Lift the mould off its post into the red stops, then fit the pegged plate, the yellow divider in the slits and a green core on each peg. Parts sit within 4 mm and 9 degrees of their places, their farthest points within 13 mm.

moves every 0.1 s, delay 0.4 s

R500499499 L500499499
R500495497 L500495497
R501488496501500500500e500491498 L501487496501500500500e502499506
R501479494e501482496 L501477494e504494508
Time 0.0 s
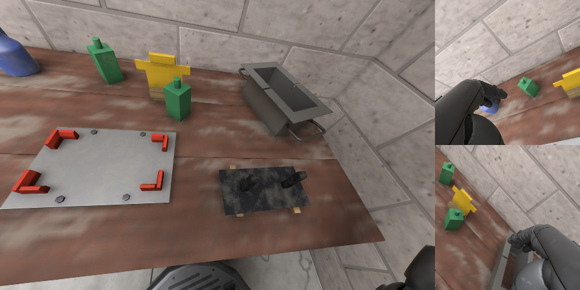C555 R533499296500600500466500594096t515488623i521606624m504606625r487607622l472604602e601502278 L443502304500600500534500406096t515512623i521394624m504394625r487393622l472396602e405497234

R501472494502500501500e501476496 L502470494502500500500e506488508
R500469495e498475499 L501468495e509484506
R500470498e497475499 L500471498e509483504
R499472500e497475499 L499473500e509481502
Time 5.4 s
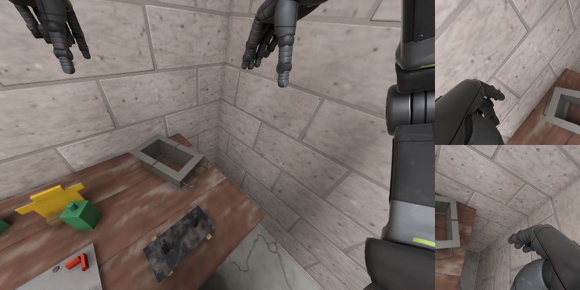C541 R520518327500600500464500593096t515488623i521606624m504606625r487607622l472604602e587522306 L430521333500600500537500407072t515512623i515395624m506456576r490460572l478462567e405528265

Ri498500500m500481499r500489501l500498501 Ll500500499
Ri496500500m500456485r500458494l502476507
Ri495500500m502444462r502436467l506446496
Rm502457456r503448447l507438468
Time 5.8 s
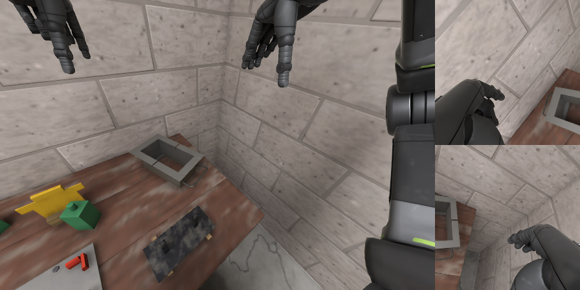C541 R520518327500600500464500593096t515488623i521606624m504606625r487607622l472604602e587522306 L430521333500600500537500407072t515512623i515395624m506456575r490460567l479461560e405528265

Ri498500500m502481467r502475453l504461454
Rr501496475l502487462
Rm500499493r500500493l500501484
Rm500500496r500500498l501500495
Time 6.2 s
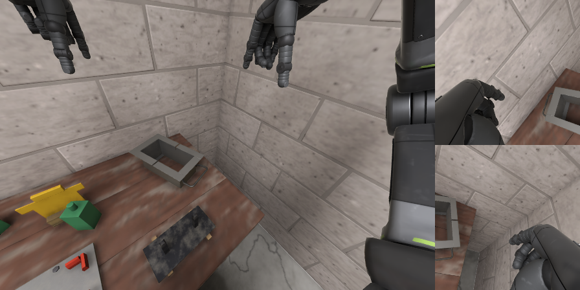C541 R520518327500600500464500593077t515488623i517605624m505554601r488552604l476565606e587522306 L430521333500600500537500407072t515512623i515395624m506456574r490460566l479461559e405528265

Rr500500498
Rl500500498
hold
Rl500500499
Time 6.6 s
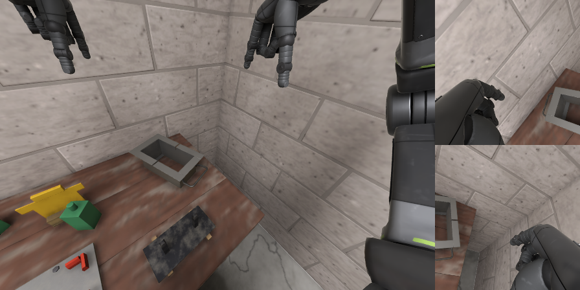C541 R520518327500600500464500593072t515488623i516605624m506544576r490540568l478539562e587522306 L430521333500600500537500407072t515512623i515395624m506456574r490460566l479461559e405528265

R499500499t500503501i500497501 L499500499t500497501i500509502
R497506501500502500500t500509501i499492501e504500498 L498506501500502500500t500491502i500514502e495502497
R495514503500505501500t500511501i499489501e507500496 L496514504500505500500t500489501i500516501e489504494
R491526506500509502500t500511500i500488500e511500494 L494525509500509500500t500488501i500512500e482509493
R487536509500512502500t500511500i500487500e510501494 L492535513500512500500t500490500i500511500e483518494
R484546512500514503500t500513500i500487500e506503498 L491544517500514500500t500490500i500512500e482528497
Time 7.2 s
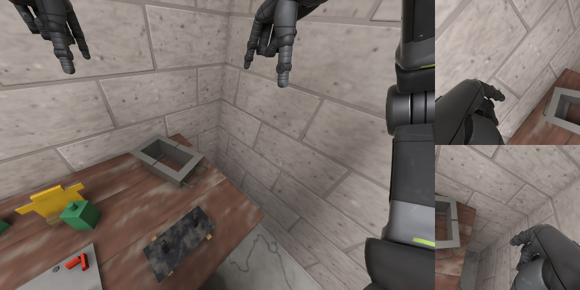C540 R520518327500600500464500593070t515489623i516604624m506544575r490540566l478539560e587522306 L430521333500600500536500407069t515511623i515399625m506456574r490460566l479461559e405528265

R483550513500516503500t500514500i500486500e500509505 L489549519500516499500t500490500i500512500
R483552514500517504500t500512500i500487500e495513510 L489550520501517499500t500490500i500512500
R483552514500517504500t500511500i500488500 L489550520501517499500t500491500i500510500
R483552513500517504500t500509500i500490500 L490551519501517500500t500491500i500505500
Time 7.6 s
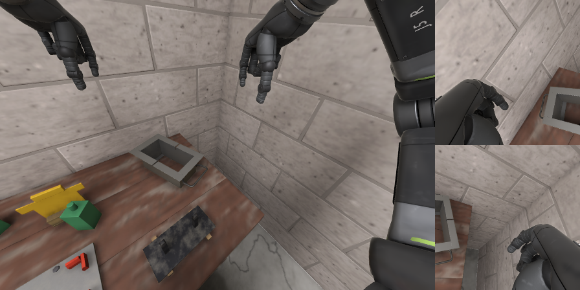C540 R516530330498600500476500597047t515503624i515588625m506544575r490540566l478539560e591522305 L427532337499600500524500403046t515497625i515416626m506456574r490460566l479461559e400531262

R483552513500516503500t500509500i500496500 L490550519500516500500t500491500i500504500e498536503
R483552513500516503500t500498500r500501500 L489550519500516500500t500490500
R483553514501516503500t500509498i501488497m500500498r500501499l501500499 L490551520500517500500t500496499i500508499r500500499
R483552514501517503500t500501500i500498500m500500499r500501500l501500500e477516515 L490551520501517500500t501484496i502519495m500500497r500500497l500500498e502517502
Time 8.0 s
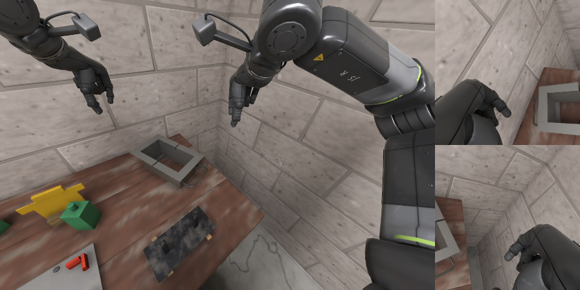C540 R510550336493600500498499600025t515518624i515572625m506544575r490540566l478539560e590526307 L424552345500600500502500400027t515485625i515430626m506456574r490460566l479461559e395544262

R483552513501517503500t501508499i501494499e475517514 L490550519501517500500t500497499i500502499m500500501r500501500l500500501e508523505
R483552513501517504500t501518495i502485495m500500498r500500498l500500498e473519514 L489550519501516500500i499494501m500500501r500500501l500500501e513523509
R484552512502516503500t500501500i500499500m500500501r500500501l499500500 L491551518500516500500t499505502
R486548512502515503500t500508498i500493498m500500499r500500499l500500499 L491546517500515500500
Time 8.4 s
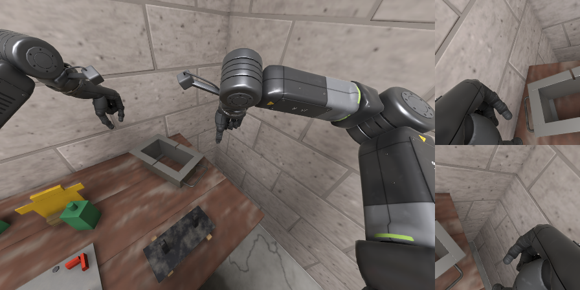C541 R503571342490599502519500598014t515525624i516564624m506544574r490540565l479539559e583532313 L420572353500600499480499402015t515476624i516435625m506456574r490460566l479461559e394557263

R488543509501512503500t499490503i498513504m500500502r500500502l500500501 L493540513501513500500
R493533505501508502500r500500501 L496531508
R497522502 L499521503
R499510500 L500509500
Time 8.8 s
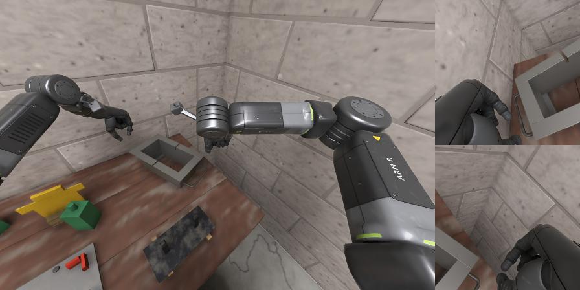C541 R497591347487599507540499591001t516535622i517557623m506544573r490540565l478539559e574540318 L416592361500600500459500409013t515473624i515434625m506456574r490460566l478461560e399565265

R500503499i500501500
hold
hold
hold
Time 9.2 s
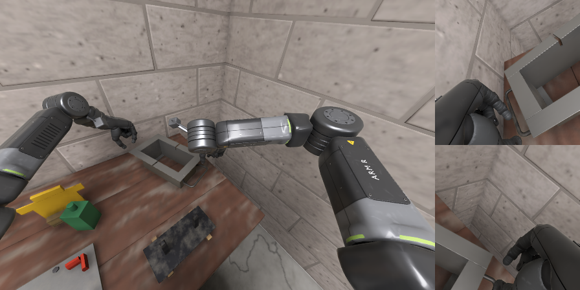C541 R494604350485598509549500587013t515527624i515567626m506544574r490540566l478539559e567547321 L414603364500600500451500413014t515474625i515433625m506456574r490460566l478461560e404569268

hold
hold
R500497498 L501498497
hold
L500498497
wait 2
R500500499t500501500i499499500 L500499499t500498500i500501500
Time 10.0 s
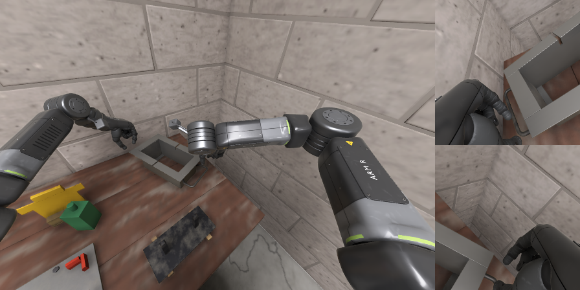C541 R494604350485598509549500587014t515527624i515567626m506544574r490540566l478539559e567547321 L414604364500600500452500413014t515474625i515433625m506456574r490460566l478461560e403569268

R500505500t500503499i500497499 L500504499t500496499i500503499
R499511501t501513497i501487497m500500498r500500498l501500499 L501511500500501500500t501488497i501511497m500500498r500500498l501500498
R498519502t500502500i500498500m500499500r500500499l501500500 L501520500t500497499i500502499m500501500r500500499l501500500
R497525503t501510497i501490497m500500498r500500498l500500499 L501525501t501490498i501509498m500500498r500500498l500500498
R496528502t499496502i499504502m500500501r500500501l500500501 L501527500t501485495i502514495m500500497r500500497l500500497
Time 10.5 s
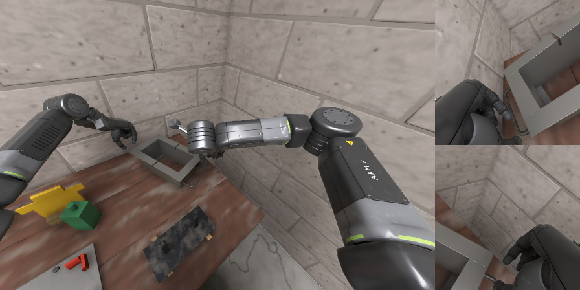C541 R494604349485598509549500587014t515527624i515567626m506544574r490540566l478539559e567547321 L414604364500600500452500413014t515474625i515434625m506456574r490460566l478461560e403570268

R496525501t500503499i500496499r500500501l500500501 L501525499t499504502i499496502m500500501r500500501l500500501
R497519501t501512496i502487495m500500498r500500498l500500498 L500519498t499504503i499496503m500500502
R498513501t500501501i500498501m500500501r500500501l500500501 L500514498t499507503i499493503
R499507499t500496502i499505502r500500501l500500501 L500508499t501495499i501505499m500500499r500499500l500500499
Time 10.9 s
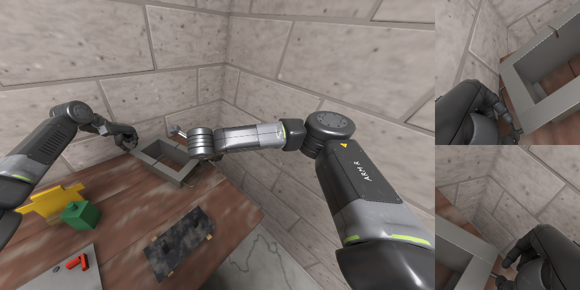C541 R493611350485598509549500587003t515534623i516560624m506543574r490540565l479539559e566551322 L414610364500600500451500413003t515466623i516440624m506457574r490460565l479461559e404573268

R499505499499500500500t501509497i501492497m500500501r500500501l501500500 L500502499t501490497i501509497m500500498r500500498
Rt503527488i505473486m500500497r500500497l501500497 L500499499t500498500i500501500m500500501r500500501l501500500
R500498499t505537481i508465479 Lt500499501i500500501m500500501r500500501l500500501
Rt500499501i500502501m500500501r500500501l500500501 Lt499505502
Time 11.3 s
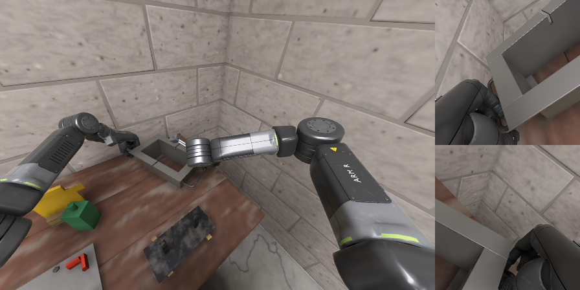C540 R492618352485598509549499587000t515537622i516556624m506543572r490540564l478539558e564555322 L415619364500600500451500413003t515466625i516440625m506457574r490460566l479461560e405577268

Rt501508497i501493497m500500499r500501500l500501500 Lt500504501i500502501
Rm500500497r500500497l500501498 Li500503501
Rt502511496i502488495m500500497r500500497 Li500504501
Rm500500497r500500497 Lt500491498i501507498
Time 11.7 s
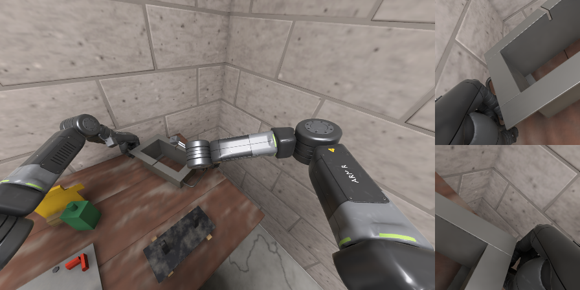C541 R492621351485599508549500587000t516544621i518550622m506543572r490540564l479539557e564556322 L415620364500600500451500413000t515461624i516444625m506457574r490460566l479461559e406577267

Rm500500497r500500497l500501498 Lt502476491i504522490m500500498r500500498l501500498
Rt501511496l500501498 Lt504464482i507533479m500500497r500500497
Rm500500497r500500497l500501498 Lt505462479i508534476m500500497l501499497
Li507533477m500500497r500500497
